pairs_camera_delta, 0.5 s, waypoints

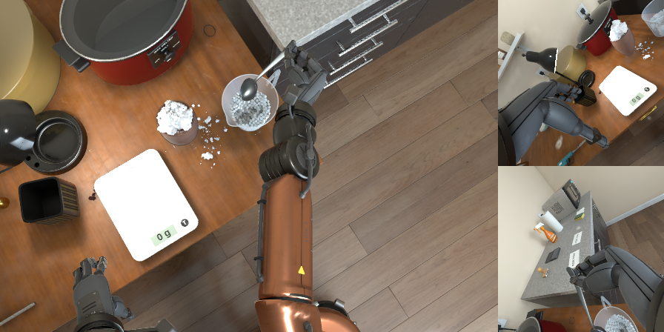R 73 -196 759, -44 -83 35, 87 -29 39, 0, tips 12 34 104, 17 44 105, 4 42 105, -10 36 100. L -218 197 713, -1 19 98, 53 84 -16, 81, tips 13 10 103, 18 -89 104, 3 -89 105, -11 -90 102. Camera 1045, 1 -19 -98

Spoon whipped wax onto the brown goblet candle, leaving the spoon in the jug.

R: position x=+28 y=+7 z=+89 rotation rx=-2.7 ry=-4.5 rz=+1.8 thumb thumb_x=+0 thumb_y=+24 thumb_z=-12 index index_x=-1 index_y=-14 index_z=-7 middle middle_x=+1 middle_y=-7 middle_z=-4 ring ring_x=+0 ring_y=-2 ring_z=-1 | L: position x=+0 y=+0 z=+0
